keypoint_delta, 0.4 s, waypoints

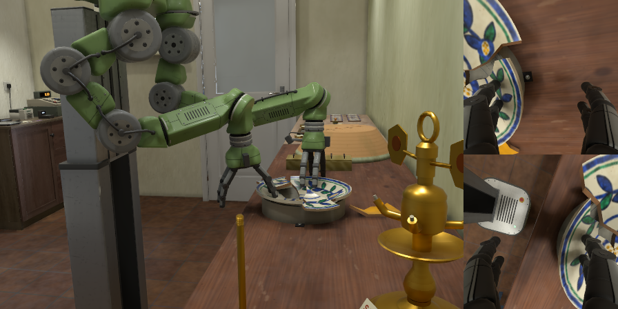R 30 341 1148, 8 99 12, 98 -10 18, 126, tips 19 -73 147, 18 74 147, -18 74 146, -18 -73 147. L 243 341 1307, -3 100 -8, 36 9 93, 126, tips 19 73 147, 18 -73 146, -18 -73 146, -18 73 146. Base. Camera 392, -1 19 98, 100 3 0

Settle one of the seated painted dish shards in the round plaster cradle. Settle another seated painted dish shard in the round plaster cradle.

R500498500502497500494501498t500500500i500496501m500494502r500501500 L500496501500499501501502501t500499499i500504501m500502501r500500500 B500500500
